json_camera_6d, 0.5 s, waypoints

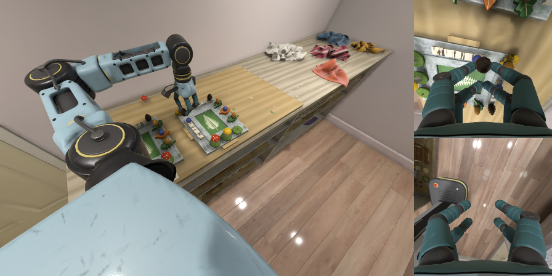R 461 369 190, 0 60 80, 82 46 -35, 40, tips 18 -28 131, 19 28 131, -19 28 131, -19 -28 131. L -82 -125 581, 0 59 81, -70 -58 42, 21, tips 19 19 131, 19 -18 131, -19 -6 128, -19 7 127. Base. Head 46 53. Camera 1343, 0 -60 -80
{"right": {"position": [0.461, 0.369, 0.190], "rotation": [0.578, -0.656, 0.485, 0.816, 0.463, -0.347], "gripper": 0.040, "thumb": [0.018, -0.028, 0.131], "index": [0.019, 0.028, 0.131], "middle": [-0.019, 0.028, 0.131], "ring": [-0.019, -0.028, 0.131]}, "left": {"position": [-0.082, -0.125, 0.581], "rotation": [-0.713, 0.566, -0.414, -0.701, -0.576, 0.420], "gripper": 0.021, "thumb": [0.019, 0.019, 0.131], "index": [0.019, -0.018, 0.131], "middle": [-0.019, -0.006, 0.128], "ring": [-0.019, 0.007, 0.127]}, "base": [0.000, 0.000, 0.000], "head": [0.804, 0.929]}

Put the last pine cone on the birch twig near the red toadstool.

{"right": {"position": [0.461, 0.369, 0.190], "rotation": [0.571, -0.661, 0.487, 0.821, 0.457, -0.342], "gripper": 0.040, "thumb": [0.018, -0.028, 0.131], "index": [0.019, 0.028, 0.131], "middle": [-0.019, 0.028, 0.131], "ring": [-0.019, -0.028, 0.131]}, "left": {"position": [-0.017, -0.052, 0.550], "rotation": [-0.690, 0.582, -0.431, -0.724, -0.554, 0.411], "gripper": 0.007, "thumb": [0.019, 0.012, 0.128], "index": [0.019, -0.006, 0.126], "middle": [-0.019, -0.004, 0.127], "ring": [-0.019, 0.005, 0.127]}, "base": [0.000, 0.000, 0.000], "head": [0.786, 0.929]}
